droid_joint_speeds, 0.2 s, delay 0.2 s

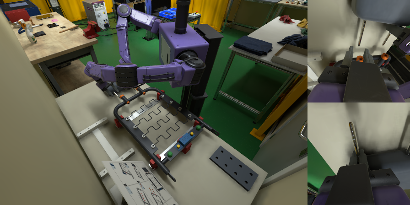R joints 115 29 41 125 -77 -58 -16, 367 -127 32, 2 -2 -100, 87 49 0, 10. L joints 100 9 64 73 -25 -95 21, 472 4 105, -36 -4 -93, -81 -47 34, 34. Torso joints 757. Base. Camera 345 754 750, -13 -68 -73, -98 20 -2

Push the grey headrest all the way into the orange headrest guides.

[0.00, 0.00, 0.00, 0.00, 0.00, 0.00, -0.01, 1.00, 0.00, -0.01, 0.00, -0.01, 0.00, 0.00, 0.00, 0.64, 0.000, 0.000, 0.000, 0.00]
